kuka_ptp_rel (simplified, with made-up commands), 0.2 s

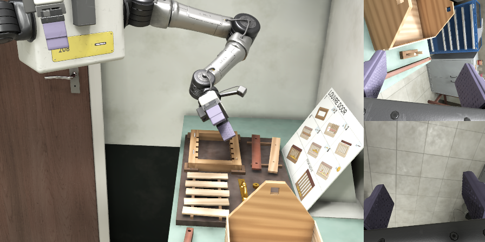R joints 117 50 -91 102 -73 98 -15, 502 -251 630, 13 6 -99, 93 -36 10, 94. L joints 69 61 -102 128 -7 -53 -33, 499 224 312, 86 -23 -46, 22 -64 73, 94. Torso joints 526. Base. Camera 1348 -591 840, -72 56 -40, 61 79 2

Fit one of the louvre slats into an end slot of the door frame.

L: PTP_REL {A1 -2.93, A2 1.33, A3 -1.41, A4 1.71, A5 4.54, A6 -10.56, A7 -3.20}
